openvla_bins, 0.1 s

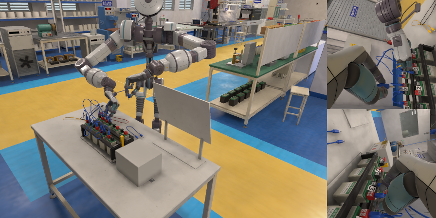R -389 43 1577, -38 91 -19, 77 19 -60, 10, tips 22 36 154, 24 79 155, 9 55 89. L -227 -97 1487, -32 92 -21, 95 29 -14, 0, tips 21 -43 153, 25 -70 155, 9 -56 78. Base. Camera 920, 3 -90 -44

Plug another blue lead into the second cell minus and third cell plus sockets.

132 117 131 128 128 128 19 127 128 128 128 128 128 128 128 129 124 131 129 128 128 128 1 128 128 128 128 128 128 128 128 128 128 128 128
